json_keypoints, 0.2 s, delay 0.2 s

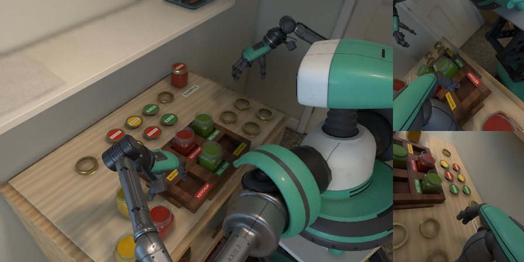R 549 -156 188, 0 1 -100, 42 91 1, 89, tips 15 -6 125, 24 99 126, 6 99 126, -10 40 66, -22 39 59. L 306 340 149, 2 0 -100, -17 99 0, 94, tips 15 8 124, 24 -101 126, 6 -101 125, -10 -40 66, -22 -40 59. Base. Camera -123 565 812, 59 -43 -69, -56 -83 4
{"right": {"points": [548.8, -157.4, 307.5, 525.7, -205.9, 187.1, 571.5, -106.5, 188.0], "thumb": [15.0, -5.6, 124.5], "index": [24.2, 98.9, 125.5], "middle": [6.4, 98.9, 125.6], "ring": [-10.0, 40.4, 65.8], "little": [-21.5, 38.7, 59.2]}, "left": {"points": [304.2, 339.5, 269.4, 296.9, 396.1, 149.4, 315.8, 283.6, 149.5], "thumb": [14.8, 7.6, 124.4], "index": [24.1, -101.5, 125.7], "middle": [6.4, -101.3, 125.5], "ring": [-10.0, -40.2, 66.0], "little": [-21.7, -39.5, 59.3]}, "base": [0.0, 0.0, 0.000]}

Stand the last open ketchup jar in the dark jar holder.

{"right": {"points": [549.0, -157.2, 307.3, 526.0, -205.8, 187.0, 571.8, -106.5, 187.7], "thumb": [15.1, -5.2, 124.5], "index": [24.1, 98.9, 125.5], "middle": [6.4, 99.1, 125.6], "little": [-21.3, 38.6, 59.2]}, "left": {"points": [269.9, 383.8, 255.4, 265.5, 440.5, 135.3, 274.9, 326.8, 135.5], "thumb": [14.8, 6.9, 124.4], "index": [24.0, -101.5, 125.9], "middle": [6.6, -101.7, 125.4], "ring": [-10.0, -40.2, 65.7], "little": [-21.7, -39.6, 59.0]}, "base": [0.1, 0.0, 0.000]}
